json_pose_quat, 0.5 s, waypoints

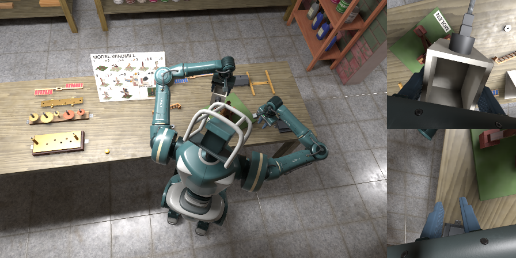R 404 -236 168, -1 0 -100, 65 76 -1, 28. L 437 40 309, -1 1 -100, -2 100 1, 71. Base. Camera -432 19 1472, 46 7 -88, 28 -96 7
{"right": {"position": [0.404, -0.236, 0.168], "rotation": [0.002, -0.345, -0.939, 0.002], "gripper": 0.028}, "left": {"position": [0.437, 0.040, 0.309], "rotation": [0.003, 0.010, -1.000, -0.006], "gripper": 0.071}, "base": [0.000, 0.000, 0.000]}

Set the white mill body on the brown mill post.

{"left": {"position": [0.460, -0.015, 0.315], "rotation": [-0.001, -0.280, -0.960, -0.005], "gripper": 0.062}}
